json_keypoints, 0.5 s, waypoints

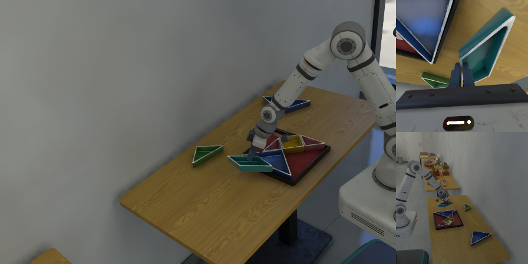R 498 302 104, 32 29 -90, -67 74 0, 4. Base. Camera -555 1165 1127, 72 -44 -54, -59 -80 -14
{"arm": {"points": [460.4, 267.4, 212.3, 506.6, 293.2, 103.9, 490.4, 311.3, 104.0]}, "base": [0.0, 0.0, 0.000]}

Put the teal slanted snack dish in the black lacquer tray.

{"arm": {"points": [561.2, 174.5, 213.4, 582.2, 223.5, 105.4, 562.7, 228.1, 105.6]}, "base": [0.2, 0.0, 0.000]}
